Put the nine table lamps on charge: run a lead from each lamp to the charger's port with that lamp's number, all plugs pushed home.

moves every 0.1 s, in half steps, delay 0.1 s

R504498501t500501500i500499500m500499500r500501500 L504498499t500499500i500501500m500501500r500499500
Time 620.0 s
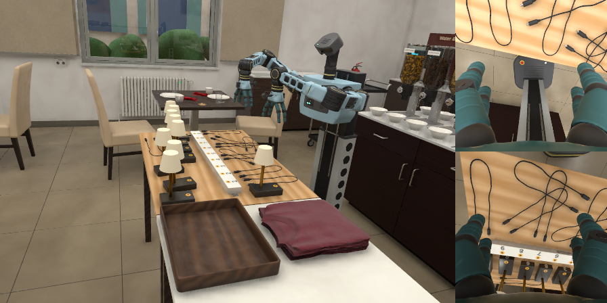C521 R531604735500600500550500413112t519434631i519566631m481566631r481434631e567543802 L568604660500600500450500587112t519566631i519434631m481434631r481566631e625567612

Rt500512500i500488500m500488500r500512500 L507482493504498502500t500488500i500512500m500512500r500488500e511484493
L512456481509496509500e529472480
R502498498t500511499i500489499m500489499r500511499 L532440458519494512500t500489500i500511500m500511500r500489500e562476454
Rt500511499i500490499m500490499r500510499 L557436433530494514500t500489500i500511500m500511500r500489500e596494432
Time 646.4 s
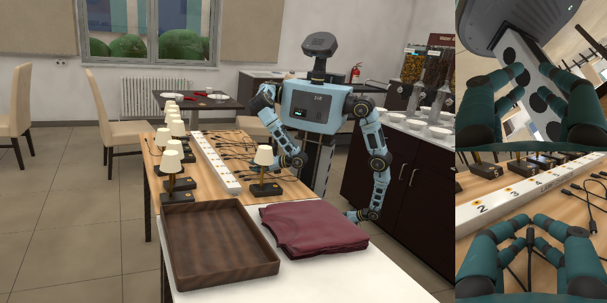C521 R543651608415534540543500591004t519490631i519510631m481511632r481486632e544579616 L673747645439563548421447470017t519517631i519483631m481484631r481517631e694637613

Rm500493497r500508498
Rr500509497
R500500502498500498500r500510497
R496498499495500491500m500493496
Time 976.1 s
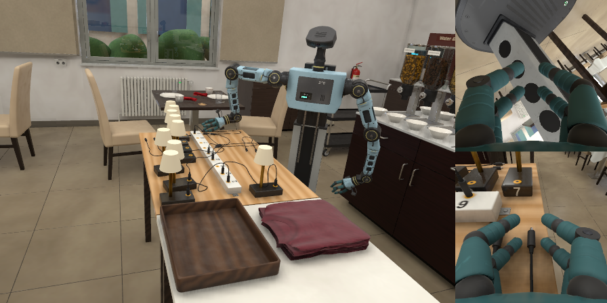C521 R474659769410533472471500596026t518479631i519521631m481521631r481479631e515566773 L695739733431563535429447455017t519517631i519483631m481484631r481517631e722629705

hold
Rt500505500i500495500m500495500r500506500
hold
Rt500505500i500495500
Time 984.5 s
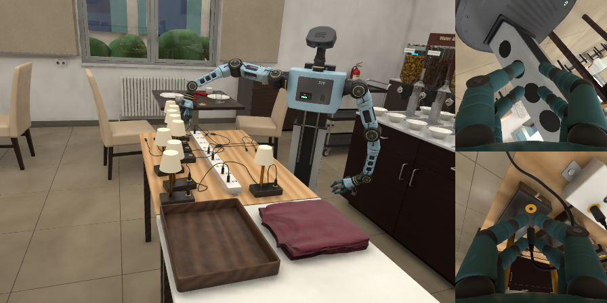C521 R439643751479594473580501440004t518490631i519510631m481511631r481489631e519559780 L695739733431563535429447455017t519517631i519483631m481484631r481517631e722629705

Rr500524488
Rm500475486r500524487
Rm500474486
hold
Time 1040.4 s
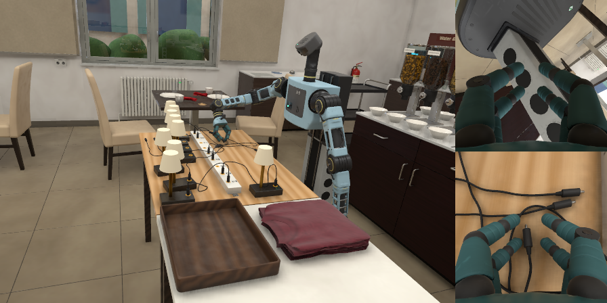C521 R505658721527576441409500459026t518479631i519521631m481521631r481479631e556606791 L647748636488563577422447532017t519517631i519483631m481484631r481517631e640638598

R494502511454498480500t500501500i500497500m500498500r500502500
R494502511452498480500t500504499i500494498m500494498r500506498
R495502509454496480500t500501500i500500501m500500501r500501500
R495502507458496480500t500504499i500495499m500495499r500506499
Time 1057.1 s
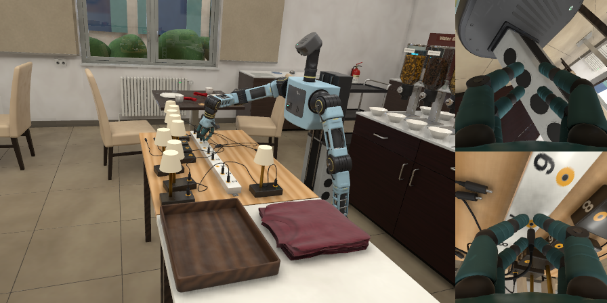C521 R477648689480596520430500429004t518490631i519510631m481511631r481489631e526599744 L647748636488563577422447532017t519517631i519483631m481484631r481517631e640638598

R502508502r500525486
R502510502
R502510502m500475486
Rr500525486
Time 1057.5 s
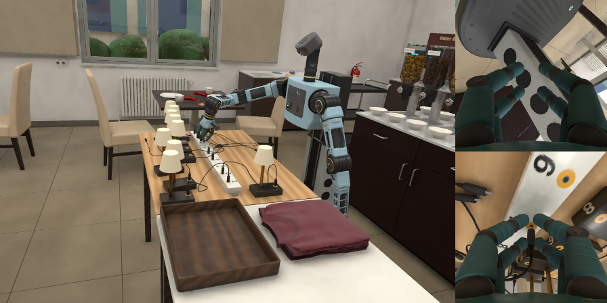C521 R477649689480596520430500429004t518490631i519510631m481511631r481489631e526600744 L647748636488563577422447532017t519517631i519483631m481484631r481517631e640638598

Rm500475486
Rm500475486
Rr500526486
hold
Rm500474486
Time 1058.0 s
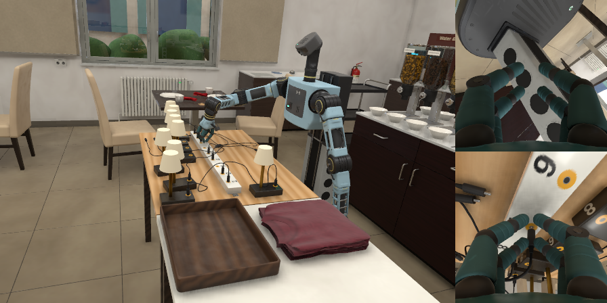C521 R477650689480596520430500429004t518490631i519510631m481511631r481489631e526600744 L647748636488563577422447532017t519517631i519483631m481484631r481517631e640638598

hold
R502496502
R502490502
R502488502502500502500
R502490502505500505500
hold
Rr500527485
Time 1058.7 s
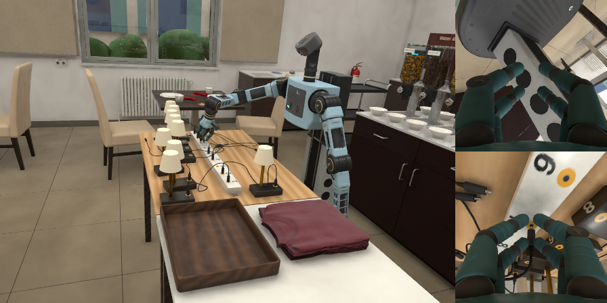C521 R477649689479595521430500429004t518490631i519510631m481511631r481489631e526599744 L647748636488563577422447532017t519517631i519483631m481484631r481517631e640638598

Rm500473485
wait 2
R500500500
R500504500
R500506500r500528485
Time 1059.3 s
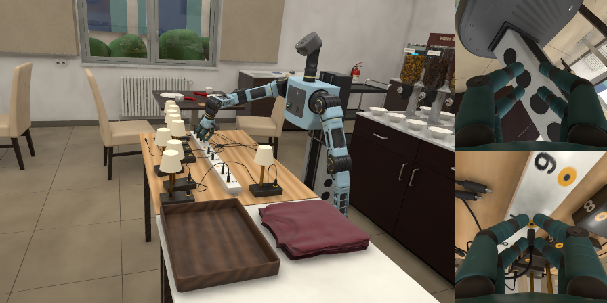C521 R477649689478595522430501429004t518490631i519510631m481511631r481489631e526599744 L647748636488563577422447532017t519517631i519483631m481484631r481517631e640638598

R502510500
R502510502
R502510502m500472485
Rm500483491r500517491
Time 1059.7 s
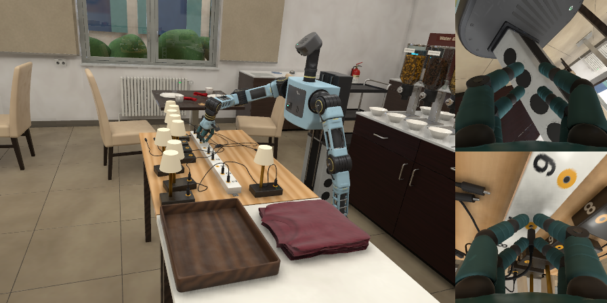C521 R477650689478595522430501429004t518490631i519510631m481505629r481495629e526600743 L647748636488563577422447532017t519517631i519483631m481484631r481517631e640638598

Rm500499499r500500499
Rm500505501r500495501
Rm500506501r500494501
Rm500505501
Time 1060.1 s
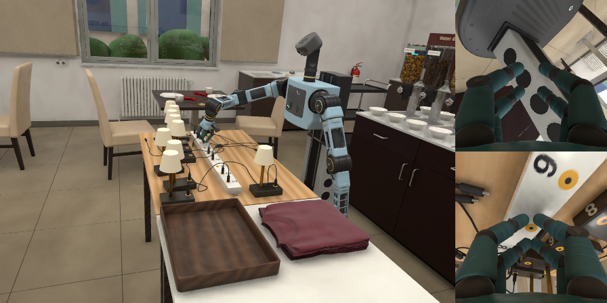C521 R477651689478595522430501429004t518490631i519510631m481507630r481493630e527600743 L647748636488563577422447532017t519517631i519483631m481484631r481517631e640638598

hold
Rm500501501
hold
R502496500m500499500r500501500
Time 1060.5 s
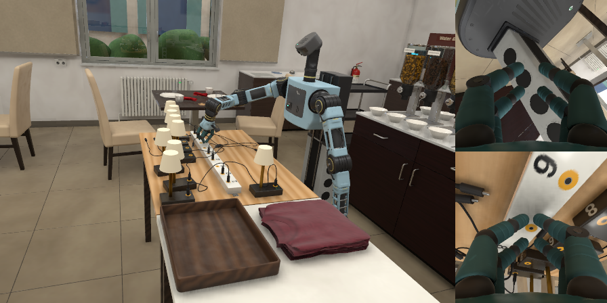C521 R477651689478595522430501429004t518490631i519510631m481512631r481489631e527600743 L647748636488563577422447532017t519517631i519483631m481484631r481517631e640638598

R502484500m500499500
R500468502m500498500
R493456511m500499500
R485454520
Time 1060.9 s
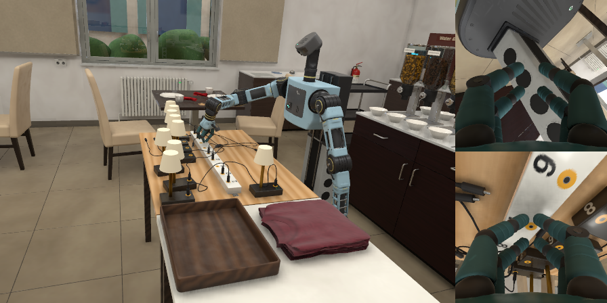C521 R477649689478595522430501429004t518490631i519510631m481511631r481489631e526599743 L647748636488563577422447532017t519517631i519483631m481484631r481517631e640638598

R485466520
hold
hold
hold
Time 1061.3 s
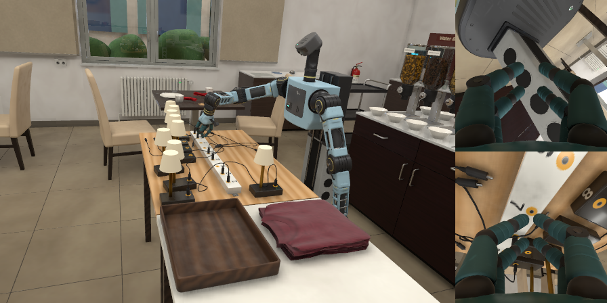C521 R475643691478595522430501429004t518490631i519510631m481510631r481489631e526597745 L647748636488563577422447532017t519517631i519483631m481484631r481517631e640638598

hold
hold
Rt500489500i500511500m500511500r500489500
hold
Rr500491500
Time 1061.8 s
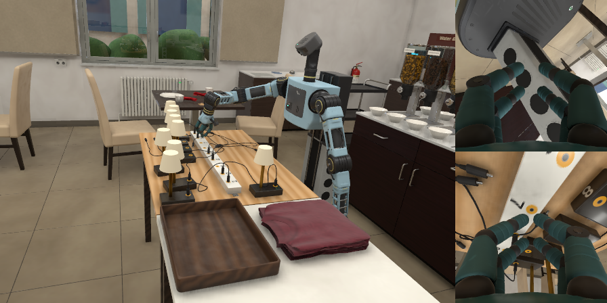C521 R474643692478595522430501429014t518485631i519515631m481515631r481485631e526597745 L647748636488563577422447532017t519517631i519483631m481484631r481517631e640638598

hold
hold
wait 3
R503492504498492498500t500505500i500494500m500495500r500504500
R507486509495482495500
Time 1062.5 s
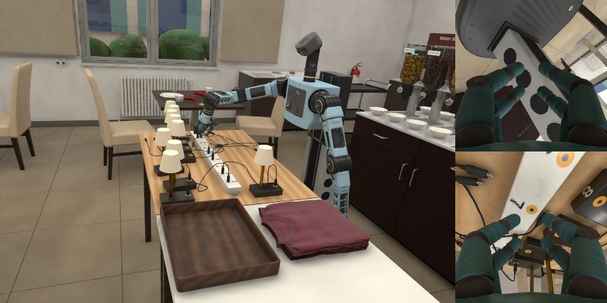C521 R474643692478595522430501429026t518479631i519521631m481521631r481479631e526597745 L647748636488563577422447532017t519517631i519483631m481484631r481517631e640638598

R508478513489472491500t500505500i500494500m500495500r500504500
R512474518488466486500t500503500m500496500r500504500
R511470522488460484500t500503499i500495498m500495498r500504499
R511470522488458482500t500508497i500487495m500488495r500512496
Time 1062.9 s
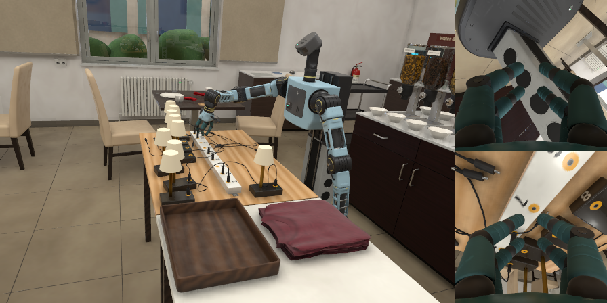C521 R475640693480597516439500421014t518485631i519515631m481516631r481483631e526596749 L647748636488563577422447532017t519517631i519483631m481484631r481517631e640638598

R509470521490456481500t500502499i500496499m500497499r500502499
R509472521491456479500t500504499i500494498m500494498r500506498
R507476523493456479500t500496502i500507503m500505503r500496503
R507478525493456479500i500506502r500496502
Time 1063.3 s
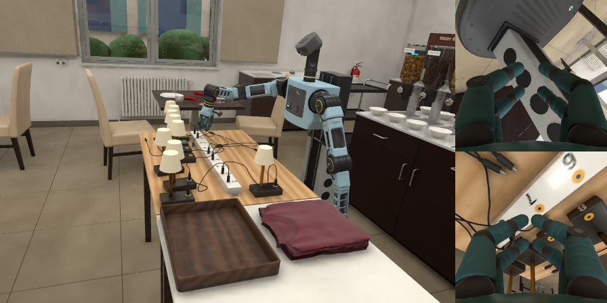C521 R477636696487599506459500409002t518490629i519508629m481509629r481489629e527595755 L647748636488563577422447532017t519517631i519483631m481484631r481517631e640638598

R507482527493456479500r500496502e500484516
R505484527495456477500m500503501
R502488529497456477500
R502490529499456478500
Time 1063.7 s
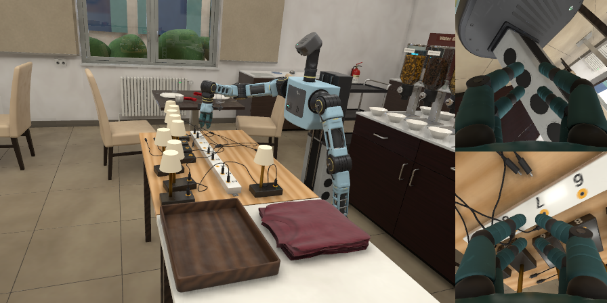C521 R478633700498600500483500402011t518486631i519513631m481513631r481486631e527593758 L647748636488563577422447532017t519517631i519483631m481484631r481517631e640638598

R500494528499456478500
R500498530501456478500
R498502530503456478500e492484483
R498504530505456478500e492476483
